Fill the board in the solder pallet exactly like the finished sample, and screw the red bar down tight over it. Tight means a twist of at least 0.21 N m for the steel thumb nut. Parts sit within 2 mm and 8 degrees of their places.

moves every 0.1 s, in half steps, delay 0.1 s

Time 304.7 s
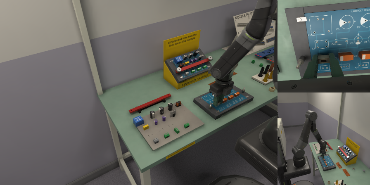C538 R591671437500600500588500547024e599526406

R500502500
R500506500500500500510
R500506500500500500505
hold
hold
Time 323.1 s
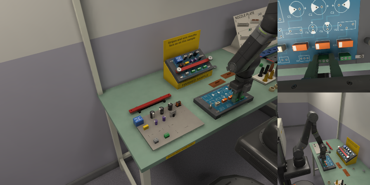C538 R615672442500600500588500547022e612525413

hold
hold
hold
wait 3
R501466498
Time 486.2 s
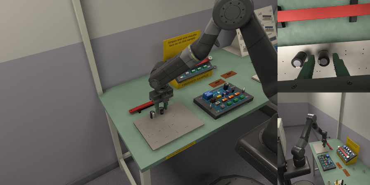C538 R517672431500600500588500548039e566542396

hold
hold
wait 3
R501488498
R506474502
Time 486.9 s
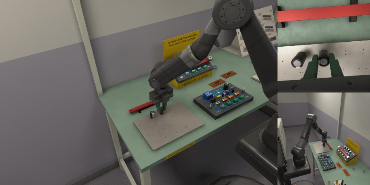C538 R517672431500600500588500548023e566542397

R528454509
R553442519
R578446531
R595464538
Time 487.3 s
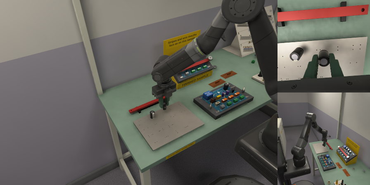C538 R523663433500600500588500548023e573536396

R603478541
R606484540
R607490541
R607494541
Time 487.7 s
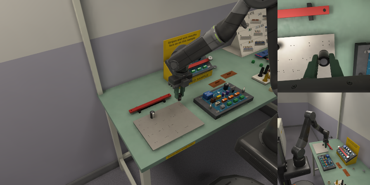C538 R544658442500600500588500548023e587529399

R607498541
R607498541
R607498541
R607498541
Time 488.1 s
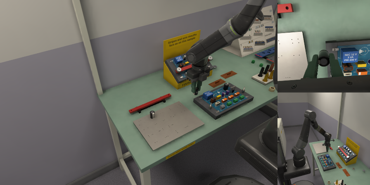C538 R567657450500600500588501548023e598525402

R604500542
R604500542
R606498543
R600504539
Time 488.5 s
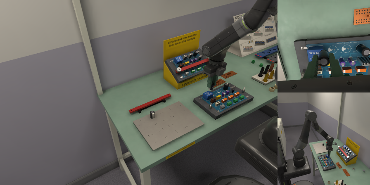C538 R589657459500600500588501548023e607524407

R564532524
R523558509
R501546503
hold
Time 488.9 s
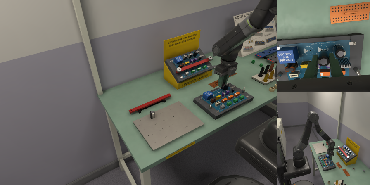C538 R603663464500600500588500548023e610527415

R499498497
hold
hold
hold
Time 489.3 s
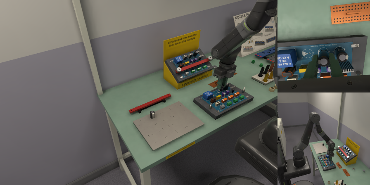C538 R603665464500600500588500548023e609527417

R499500497
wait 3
R500502500
R500506500
R501508498
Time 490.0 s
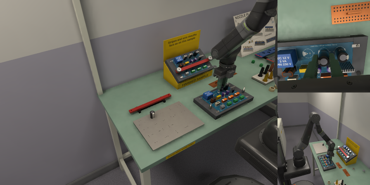C538 R603666464500600500588500548023e609528417

R501508498
hold
hold
hold
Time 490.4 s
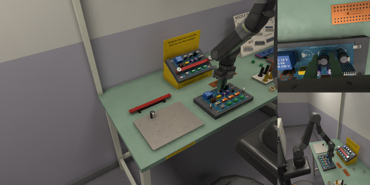C538 R603668464500600500588500548023e608529419

R499502497
R499506497500500500510
R501504498500500500505
hold
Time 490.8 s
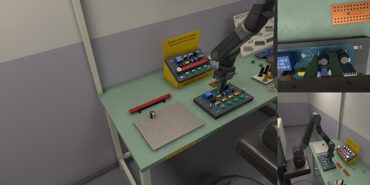C538 R603668464500600500588500548023e608529419

hold
hold
hold
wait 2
R499466497
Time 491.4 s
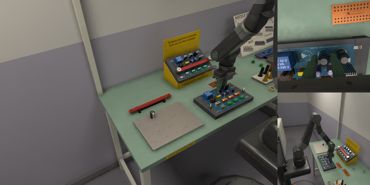C538 R603668464500600500588500548028e608529419

R495434497
R476422486
R451432476500500500511
R423456467
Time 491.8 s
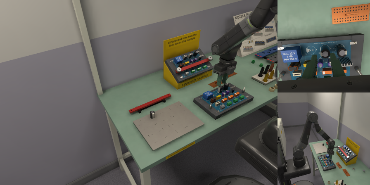C538 R601657463500600500588500548028e612524410

R406480460
R398494457
R397498456
R398500455
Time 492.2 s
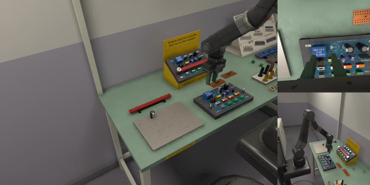C538 R582651456501600500588499548040e607522401

R398500455
R398500455
R398500457
R398502457
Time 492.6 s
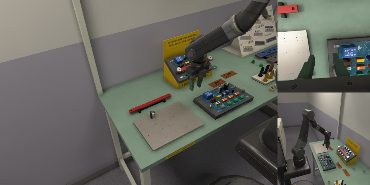C538 R559651447501600500588499548039e598524398

R398504455
R398506455
R399508456499502502500
R400510459
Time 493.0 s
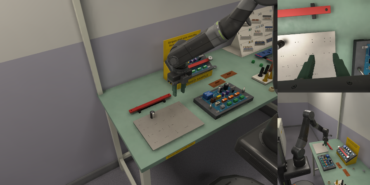C538 R537652438501600500588499548039e587528395

R400516459
R403526458
R410536461
R437548472
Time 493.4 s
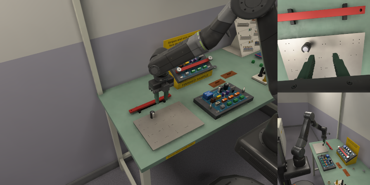C538 R515656429501600500588499547039e573535392

R464552482
R486534493
hold
hold
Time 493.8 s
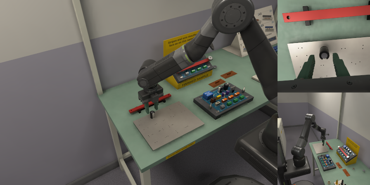C538 R505665425501600500588499547039e563543392

hold
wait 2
R504498501
hold
hold
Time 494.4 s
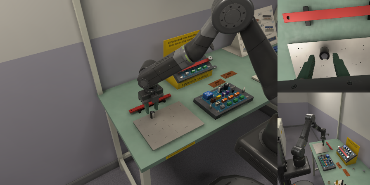C538 R505665425500600500588500547039e563543392

hold
R504514498
R504528498
R503530499
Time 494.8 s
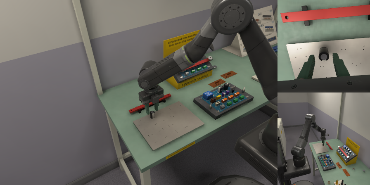C538 R505668425500600500588500547039e563543392

R503522499
R503510499
hold
hold
